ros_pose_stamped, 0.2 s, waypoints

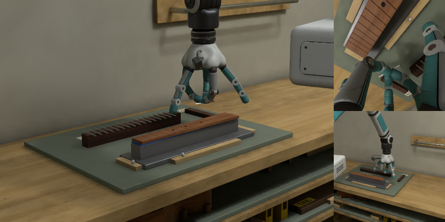R 567 -237 81, 0 -1 -100, 86 -52 0, 0, tips 0 -6 133, 97 -32 140, 6 7 134, -6 6 134, -98 -32 141. Base. Camera -119 904 415, 55 -79 -26, -82 -57 -2
pose: {position: {x: 0.5666, y: -0.2367, z: 0.0807}, orientation: {x: 0.871, y: 0.491, z: -0.001, w: 0.003}}
gripper: {position: 0.0000}
thumb: {thumb_x: 0.0000, thumb_y: -0.0057, thumb_z: 0.1325}
index: {index_x: 0.0973, index_y: -0.0319, index_z: 0.1405}
middle: {middle_x: 0.0065, middle_y: 0.0065, middle_z: 0.1340}
ring: {ring_x: -0.0065, ring_y: 0.0062, ring_z: 0.1340}
little: {little_x: -0.0979, little_y: -0.0316, little_z: 0.1408}
base: {forward: 0.0000, left: 0.0000, turn_left: 0.000}

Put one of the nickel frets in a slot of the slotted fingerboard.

pose: {position: {x: 0.5637, y: -0.2200, z: 0.0858}, orientation: {x: 0.828, y: 0.561, z: -0.001, w: 0.003}}
thumb: {thumb_x: 0.0000, thumb_y: -0.0033, thumb_z: 0.1311}
index: {index_x: 0.0970, index_y: -0.0319, index_z: 0.1406}
middle: {middle_x: 0.0026, middle_y: 0.0031, middle_z: 0.1311}
ring: {ring_x: -0.0024, ring_y: 0.0037, ring_z: 0.1311}
little: {little_x: -0.0974, little_y: -0.0323, little_z: 0.1402}
base: {forward: 0.0000, left: -0.0001, turn_left: 0.000}
